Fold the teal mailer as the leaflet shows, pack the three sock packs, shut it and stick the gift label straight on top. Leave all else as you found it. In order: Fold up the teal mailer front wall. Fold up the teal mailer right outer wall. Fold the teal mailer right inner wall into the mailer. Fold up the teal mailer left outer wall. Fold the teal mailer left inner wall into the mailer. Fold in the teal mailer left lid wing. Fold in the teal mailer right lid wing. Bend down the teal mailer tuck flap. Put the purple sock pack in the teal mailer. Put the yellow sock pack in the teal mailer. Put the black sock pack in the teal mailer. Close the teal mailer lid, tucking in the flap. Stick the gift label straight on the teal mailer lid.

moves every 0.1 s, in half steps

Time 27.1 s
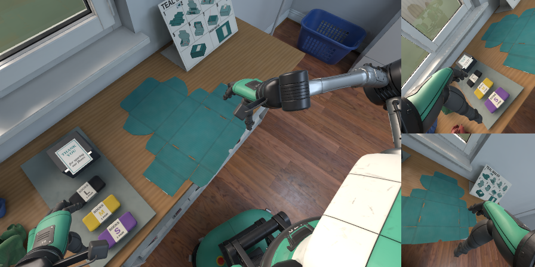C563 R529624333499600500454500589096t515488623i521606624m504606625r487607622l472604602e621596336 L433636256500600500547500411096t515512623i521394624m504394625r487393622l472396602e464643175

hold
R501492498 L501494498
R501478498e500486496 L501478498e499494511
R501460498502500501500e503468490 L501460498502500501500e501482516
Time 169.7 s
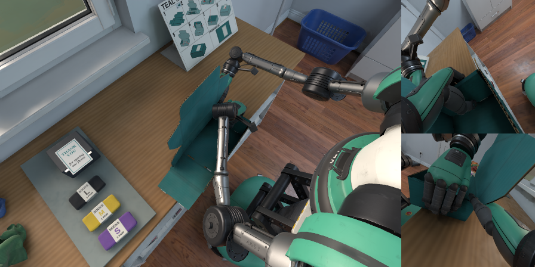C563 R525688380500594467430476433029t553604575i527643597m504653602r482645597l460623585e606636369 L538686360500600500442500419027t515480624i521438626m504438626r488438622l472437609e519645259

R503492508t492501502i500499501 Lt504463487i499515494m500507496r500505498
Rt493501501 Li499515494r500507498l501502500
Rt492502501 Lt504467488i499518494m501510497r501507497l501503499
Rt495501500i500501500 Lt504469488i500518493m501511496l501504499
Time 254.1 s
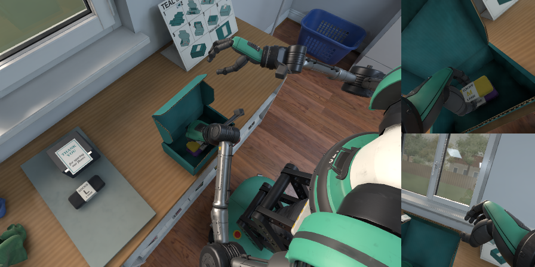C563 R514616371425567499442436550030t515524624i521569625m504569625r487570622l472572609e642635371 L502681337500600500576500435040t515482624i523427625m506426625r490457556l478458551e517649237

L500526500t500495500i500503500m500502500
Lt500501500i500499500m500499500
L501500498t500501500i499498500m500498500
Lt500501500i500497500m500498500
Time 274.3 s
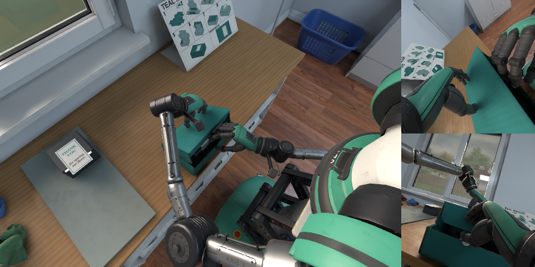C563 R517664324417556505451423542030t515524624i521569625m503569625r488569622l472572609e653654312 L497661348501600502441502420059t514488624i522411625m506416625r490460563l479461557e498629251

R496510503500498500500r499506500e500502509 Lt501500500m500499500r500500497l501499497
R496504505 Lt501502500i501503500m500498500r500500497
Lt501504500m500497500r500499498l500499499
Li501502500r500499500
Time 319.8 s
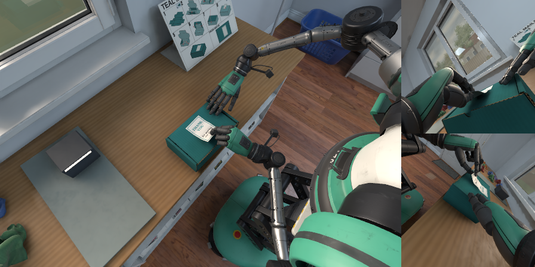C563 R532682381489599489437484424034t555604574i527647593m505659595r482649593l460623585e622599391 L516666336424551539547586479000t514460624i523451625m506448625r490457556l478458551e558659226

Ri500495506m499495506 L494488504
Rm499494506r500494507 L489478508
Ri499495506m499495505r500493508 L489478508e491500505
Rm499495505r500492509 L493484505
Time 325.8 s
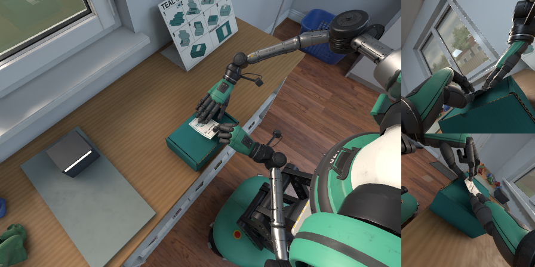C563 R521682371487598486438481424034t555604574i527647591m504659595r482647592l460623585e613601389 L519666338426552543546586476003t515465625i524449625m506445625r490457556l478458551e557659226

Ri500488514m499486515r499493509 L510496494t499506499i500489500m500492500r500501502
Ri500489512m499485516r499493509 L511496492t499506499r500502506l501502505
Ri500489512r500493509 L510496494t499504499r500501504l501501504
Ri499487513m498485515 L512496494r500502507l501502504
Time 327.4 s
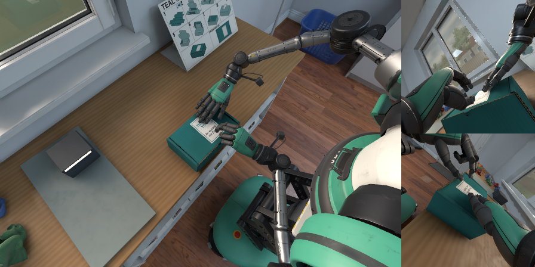C563 R521681370485598485438479424030t555604574i527642598m505655601r481644598l460623585e614601389 L522666337426551543546586476016t515468625i524438625m506437625r490460566l478461559e558659225

Ri500490509m497481517
Ri500491509r504494507
L501496498
Rm496480518 L510484483
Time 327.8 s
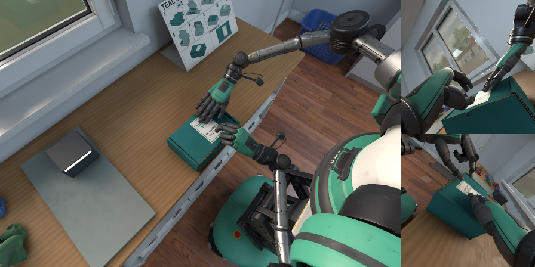C563 R521681371485598485438479424030t555604574i527643598m505655601r482645598l460623585e614601389 L522665336426551543545586476016t515468625i524438625m506437625r490460566l478461559e558659225

R509524504i500491509r504494506 L516474468
R507502503m496479518 L505472458
R504482500i500492508 L488476456
R500468500i500492507r503495505 L475478455
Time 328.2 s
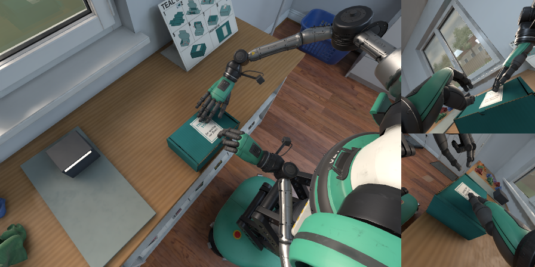C563 R521679370488598487437482424024t555604574i527637604m503649607r485640603l460623585e614598390 L523660328426552544546586476016t515468625i524438625m506437625r490460566l478461559e559657216

R494462488510500489500i500498501m498484513r500500499 L465478448t500505500i500495500m500496500e472484447
R487462463510500489500i500505495m500486510r497505495 L450476434t500507500i500493500m500493500e459476432
R483470448509500491500i500508492m501494504r497506493 L445478434e460472434
R488484465i500508492m502508494r498505495 L466486459
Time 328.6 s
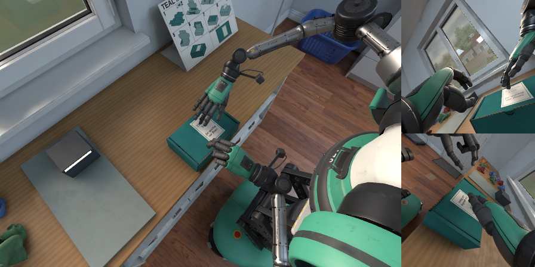C563 R519671363494600493436491423017t555604574i527640601m502632620r483643599l460623585e611591390 L513655315426552544546586476028t515475625i524431625m506431625r490460566l478461559e552653203

R496494489i500505495m502516488
Rm502516488 L501500503
Rm501510491
Rm501507492
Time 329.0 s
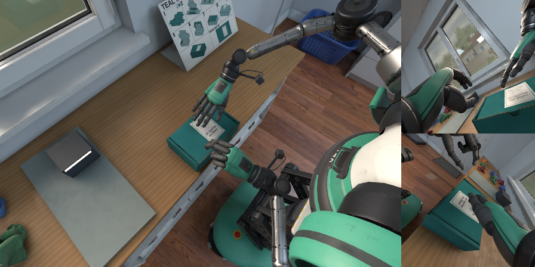C563 R519671363494600493436491423028t555604574i527644597m504649607r483645597l460623585e610590390 L513654315426552544546586476029t515475625i524431625m507431625r490460566l478461559e551652202

hold
L500500496
L502500496
Rm500501500 L502500496
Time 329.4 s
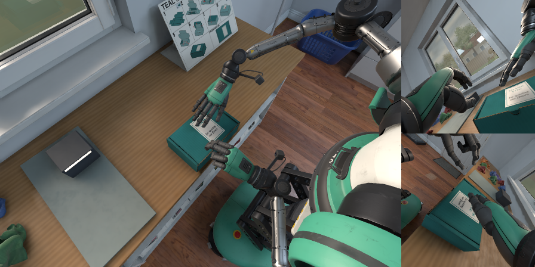C563 R519671363494600493436491423030t555604574i527644597m504653602r483645597l460623585e610590390 L513655314426552544546586476029t515475625i524431625m507431625r490460566l478461559e551652202

hold
hold
R500502500
R502516501
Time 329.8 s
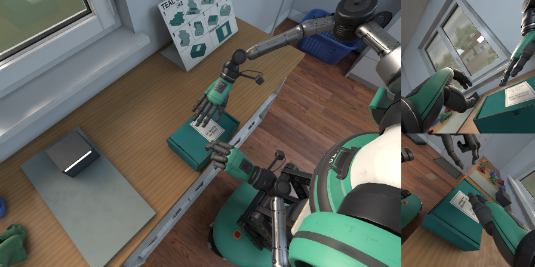C563 R519671363494600493436491423030t555604574i527644597m504654602r483645597l460623585e610590390 L513655314426552543546586476029t515475625i524431625m507431625r490460566l478461559e551652201

R502530501
R504536502
R503536504
R504536502
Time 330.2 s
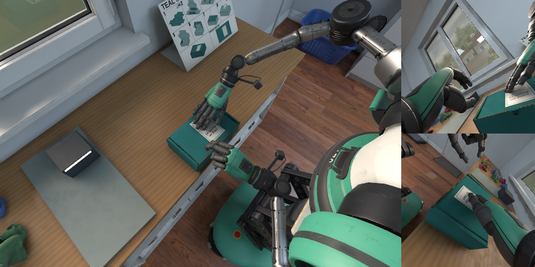C563 R519678364494600493436491423031t555604574i527643597m505655600r483645597l460623585e610594389 L513655314426552543546586476029t515475625i524431625m507431625r490460566l478461559e551652201

R504528500
R504492495
R507458486m499496505r500498502
R529456463m500496504r500498502
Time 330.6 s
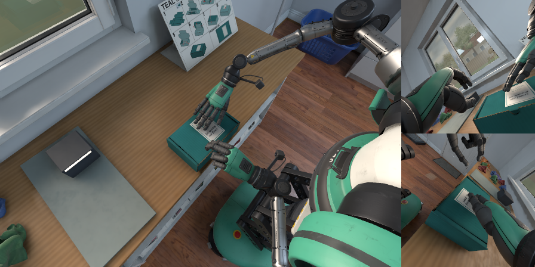C563 R521674362494600493436490424030t555604574i527644597m504654602r483645597l460623585e611593390 L513655314426552543546586476029t515475625i524431625m507431625r490460566l478461559e551652201

R553480445m500499501
R548514459
R526532483r500501500
R509542500
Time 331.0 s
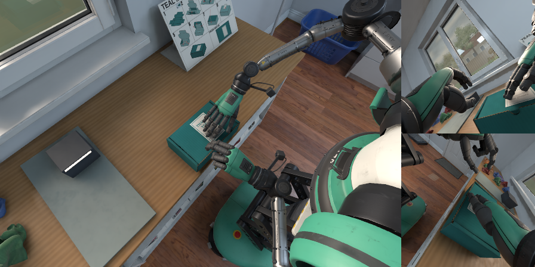C563 R529677355494600493436491423030t555604574i527644597m504653602r482645598l460623585e617590391 L513654314426551544545586476029t515475625i524431625m507431625r490460566l478461559e551652201

R504536502
R500494500m500499501r500501499
R504456502r500499501 L500500500
R518454522m500497504r500501499
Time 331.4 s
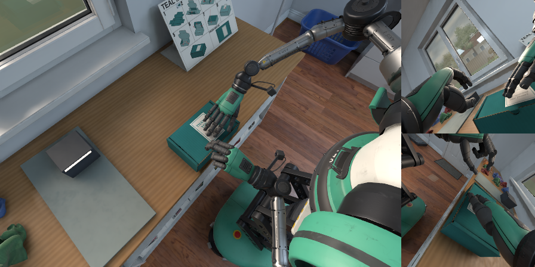C563 R529674356494600493437490423030t555604574i527644597m504654601r482646597l460623585e618591391 L513655314426552543546586476029t515475625i524431625m507431625r490460566l478461559e551652201

R537482542m500499501r500501499
R537514538r500499500
R521532521r500499500
R507542508r500499501
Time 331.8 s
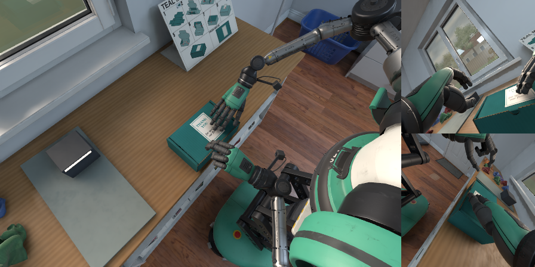C563 R536678362494600493437491423030t555604574i527644597m504653602r482645596l460623585e624591392 L513655314426552543545586476029t515475625i524431625m507431625r490460566l478461559e551652201

R501536503
R496492500r500499501e497490501
R488456503m499497504r500498502e490470502
R460456528m500497504
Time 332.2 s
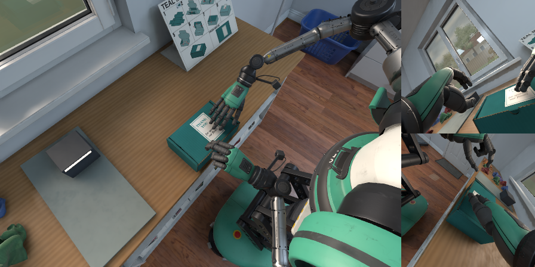C563 R534674363494600493437490423030t555604574i527644597m504654601r483645597l460623585e624590392 L513655314426552543546586476029t515475625i524431625m507431625r490460566l478461559e551652201

R443482550m500499501
R455516543
R482534524
R500542509m500501499
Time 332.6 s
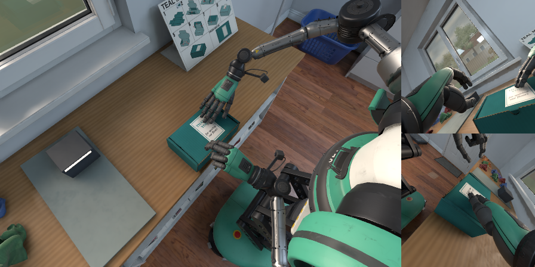C563 R526678371495600493436491423030t555604574i527644597m505654601r483645597l460623585e616593391 L513655314426552543546586476029t515475625i524431625m507431625r490460566l478461559e551652201

R505540504
R504530500
Ri500499501
Rr499498503
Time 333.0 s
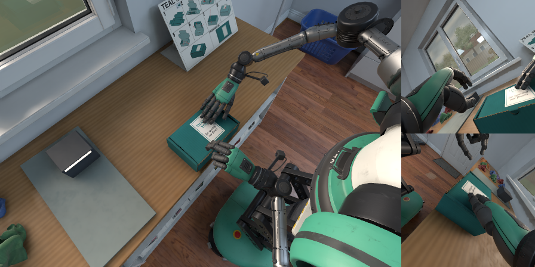C563 R526680371491599491437487424033t555604574i527646594m505658596r482648593l460623585e616596390 L513654314426551544545586476029t515475625i524431625m507431625r490460566l478461559e551652201

hold
R501506498i500497504m499495507r499497504 L498498499t500503500i500498500m500498500
R498470495i500496505m499494508r500495506 L494494495t500508500i500492500m500492500
R500432496i500496505m499493508r500495506 L489488490t500514500i500487500m500487500
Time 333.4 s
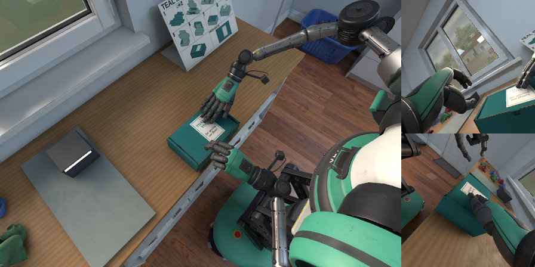C563 R526679371492599491437488424031t555604574i527644597m504656599r482646596l460623585e617595391 L513654314426552543546586476034t515478625i524429625m507428625r490460566l478461559e551652201

R516416503501508498500i500498502m500494506 L486484487t500516500i500485500m500485500
R540426513496514505500i500501499m500499500r500500499 L487482485
R563446526492518507500m501502498 L491484487
R574462535492516507500r500502498 L492488489
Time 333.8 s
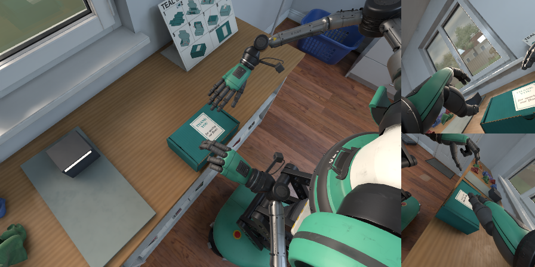C563 R535663374488599489430484431029t555604574i527643597m504652603r482644598l460623585e630588392 L510651310426552544546586476064t515493625i524414625m507414625r490460566l478461559e550650198

R579478544492516507500 L491490491
R579486544493514505500 L491490491
R580494547493514505500 L493490492
R574498544493512505500 L495492493
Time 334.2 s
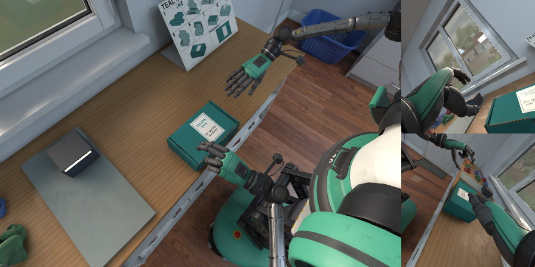C563 R549660382483598487425478438030t555604574i527643597m505653602r482645597l460623585e650588388 L508649309426552544546586476065t515493625i524414625m507413625r490460566l478461559e548649196

R549502528
R517502510 L499498497
L498500499
R497500501
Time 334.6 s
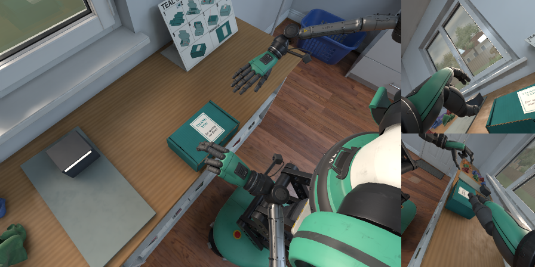C563 R555661386481597485423476441030t555604574i527643597m505653602r482645597l460623585e655589386 L508648308426552543546586476065t515493625i524414625m507413625r490460566l478461559e548648196

R500500500500502500500
hold
R500500500500500500500
R500498500 L502498501
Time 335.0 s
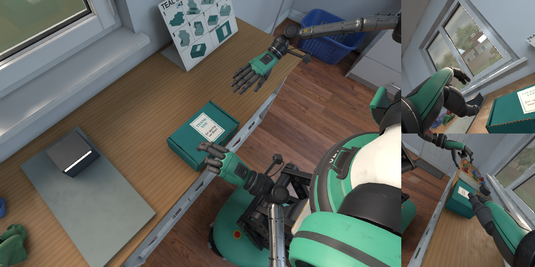C563 R556661386481597485423476441030t555604574i527643597m505653602r482645597l460623585e655589386 L508648308426552543546586476065t515493625i524414625m507413625r490460566l478461559e548648196

hold
hold
R500500500
hold
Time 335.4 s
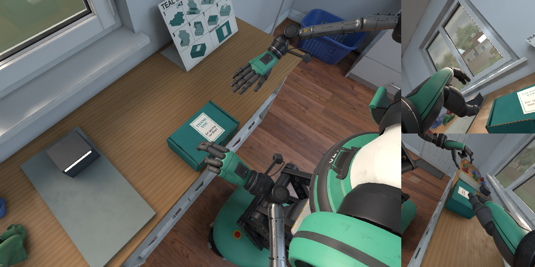C563 R556660386481597485423476441030t555604574i527643597m505653602r482645597l460623585e655589386 L508648309426552543546586476065t515493625i524414625m507413625r490460566l478461559e548648196

hold
hold
hold
hold
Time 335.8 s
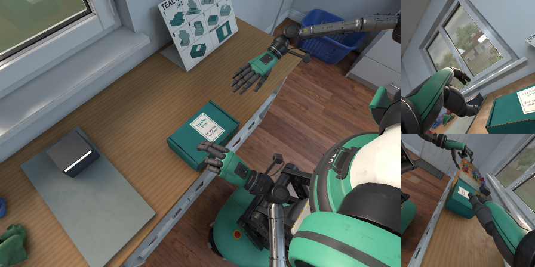C563 R555661386481597485423476441030t555604574i527643597m505653602r482645597l460623585e655589386 L508648309426552543546586476065t515493625i524414625m507413625r490460566l478461559e548648196

done
